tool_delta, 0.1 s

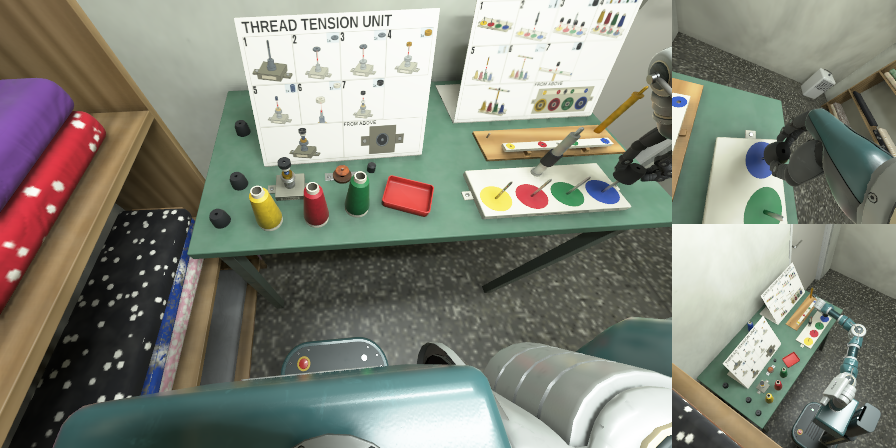R 629 387 352, 0 100 0, 90 0 -43, 30, tips 16 24 124, 23 69 126, 6 69 126, -10 43 56, -22 42 51. Base. Head -5 60. Camera 479, 0 87 50, 100 0 0

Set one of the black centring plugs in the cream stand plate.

R499500525500500500485t501511498i499494499m500495498r500499500l501499500 B500500500 E500499
